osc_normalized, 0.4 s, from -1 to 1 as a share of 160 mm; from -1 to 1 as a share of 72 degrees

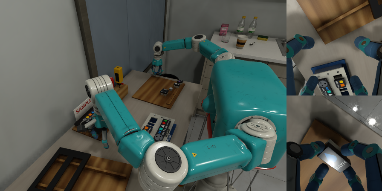R 467 -586 54, 0 1 -100, -91 41 0, 41, tips 0 -27 123, 21 0 121, 0 28 123, -21 0 121. L 518 275 246, 0 0 -100, 96 26 -1, 76, tips 0 45 123, 44 0 123, 0 -45 123, -44 0 123. Base. Camera 291 684 757, 18 -79 -59, -98 -22 0

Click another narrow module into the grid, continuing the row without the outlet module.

[-0.048, 0.467, 0.137, -0.001, 0.001, 0.017, 0.58, 0.000, 0.000, 0.000, 0.000, 0.000, 0.000, 0.000, 0.000, 0.000, 0.000, 0.000, 0.000, 0.000, 0.000, 0.000, 0.000, 0.000, 0.000, -0.21, 0.000, 0.000, 0.000, 0.000, 0.000, 0.000, 0.000, 0.000, 0.000, 0.000, 0.000, 0.000, 0.000, 0.000, 0.000]
